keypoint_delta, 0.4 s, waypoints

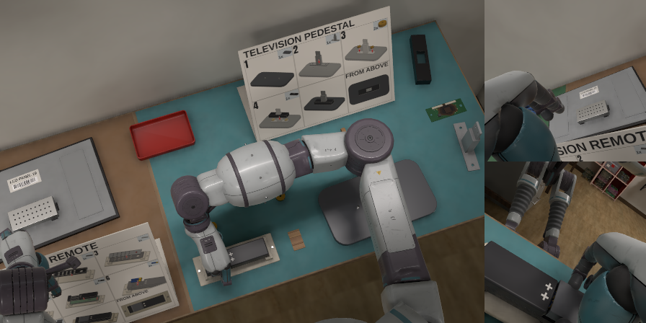R -117 1727 439, 0 100 1, 31 1 -95, 25, tips 25 27 132, 25 90 135, 9 55 78. L -487 1420 361, 0 100 0, 61 0 -79, 119, tips 21 14 152, 30 -130 154, 6 -130 154. Base. Camera 1757, -3 92 39, 100 3 0

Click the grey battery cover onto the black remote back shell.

R501506502503500483493499512t501510498i501490498m500500500 L499501500 B500500500
